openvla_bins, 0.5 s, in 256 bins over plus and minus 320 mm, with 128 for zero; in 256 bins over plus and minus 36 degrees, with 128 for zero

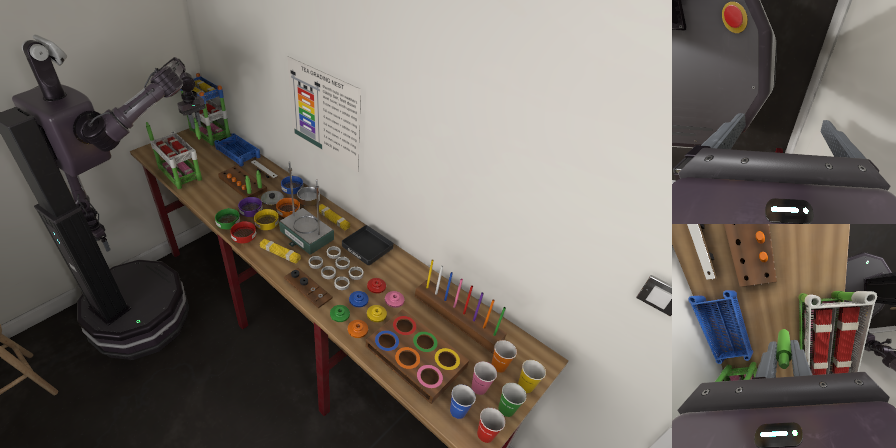R -653 -463 2145, 1 75 66, -76 43 -49, 19. L -1260 109 2471, 0 75 66, -80 -39 45, 110. Base. Camera 2101, 0 -75 -66

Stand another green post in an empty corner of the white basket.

86 111 144 128 132 130 0 128 128 128 128 128 128 255 128 128 128
